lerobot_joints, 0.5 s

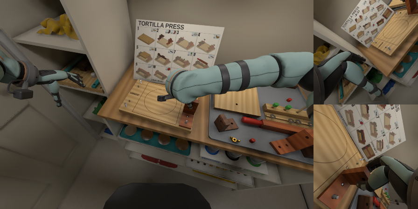R joints 96 47 -85 120 109 -133 153, 455 -133 107, -9 -29 -95, 95 -32 1, 30, tips 12 19 104, 18 62 105, 4 62 105. L joints 53 105 -40 129 105 -57 39, 431 301 181, 0 0 -100, -91 42 0, 81, tips 13 10 103, 18 -89 104, 3 -90 105. Torso joints 233. Base. Camera 145 2 500, 61 1 -79, 1 -100 0
{"right_j1.pos": 95.7, "right_j2.pos": 46.8, "right_j3.pos": -84.9, "right_j4.pos": 119.5, "right_j5.pos": 109.2, "right_j6.pos": -133.5, "right_j7.pos": 153.4, "right_grip.pos": 37, "right_thumb_x.pos": 12.2, "right_thumb_y.pos": 19.0, "right_thumb_z.pos": 103.9, "right_index_x.pos": 18.0, "right_index_y.pos": 61.5, "right_index_z.pos": 105.2, "right_middle_x.pos": 3.5, "right_middle_y.pos": 61.5, "right_middle_z.pos": 105.4, "left_j1.pos": 53.0, "left_j2.pos": 104.9, "left_j3.pos": -40.2, "left_j4.pos": 128.8, "left_j5.pos": 105.5, "left_j6.pos": -56.8, "left_j7.pos": 39.1, "left_grip.pos": 100, "left_thumb_x.pos": 12.8, "left_thumb_y.pos": 10.3, "left_thumb_z.pos": 103.3, "left_index_x.pos": 17.8, "left_index_y.pos": -89.0, "left_index_z.pos": 104.3, "left_middle_x.pos": 3.5, "left_middle_y.pos": -89.5, "left_middle_z.pos": 105.2, "t1.pos": 233.1, "forward.pos": 0.0, "left.pos": 0.0, "turn_left.pos": 0.0}

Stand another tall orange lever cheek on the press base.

{"right_j1.pos": 94.0, "right_j2.pos": 54.3, "right_j3.pos": -76.3, "right_j4.pos": 126.3, "right_j5.pos": 108.3, "right_j6.pos": -132.5, "right_j7.pos": 142.0, "right_grip.pos": 44, "right_thumb_x.pos": 13.1, "right_thumb_y.pos": 15.3, "right_thumb_z.pos": 105.0, "right_index_x.pos": 18.0, "right_index_y.pos": 63.4, "right_index_z.pos": 105.2, "right_middle_x.pos": 3.5, "right_middle_y.pos": 63.5, "right_middle_z.pos": 105.4, "left_j1.pos": 53.3, "left_j2.pos": 104.9, "left_j3.pos": -40.0, "left_j4.pos": 129.0, "left_j5.pos": 105.7, "left_j6.pos": -57.2, "left_j7.pos": 39.4, "left_grip.pos": 100, "left_thumb_x.pos": 12.8, "left_thumb_y.pos": 10.3, "left_thumb_z.pos": 103.3, "left_index_x.pos": 17.8, "left_index_y.pos": -89.0, "left_index_z.pos": 104.3, "left_middle_x.pos": 3.5, "left_middle_y.pos": -89.5, "left_middle_z.pos": 105.2, "t1.pos": 231.9, "forward.pos": -0.1, "left.pos": 0.0, "turn_left.pos": 0.0}
